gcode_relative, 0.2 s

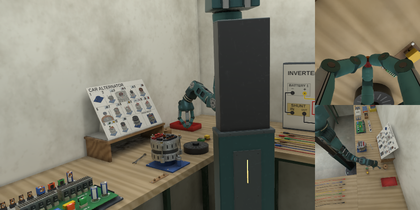R 434 157 92, 0 0 -100, -53 -85 0, 7, tips 0 -11 152, 10 6 152, -11 7 152. Base. Camera -1363 409 552, 98 -5 -18, -6 -100 -6

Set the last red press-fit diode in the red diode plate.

G91 G1 X0.2 Y-0.2 Z38.4 A0.0 B0.0 C0.0 S0.0
